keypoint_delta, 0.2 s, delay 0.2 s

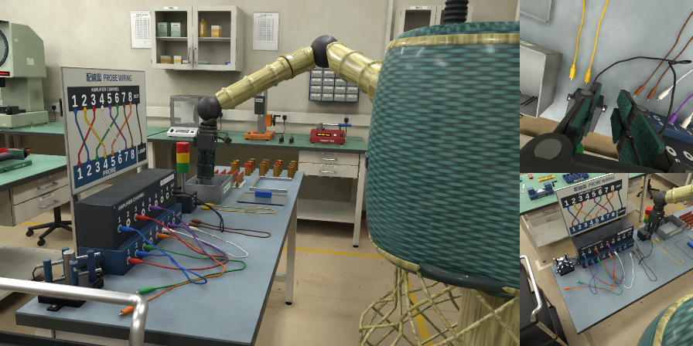R -186 334 1431, -6 100 0, -12 -1 -99, 27. Base. Camera 492, 1 22 97, 100 -3 0

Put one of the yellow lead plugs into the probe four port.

R513555555501499500501499500 B500500500
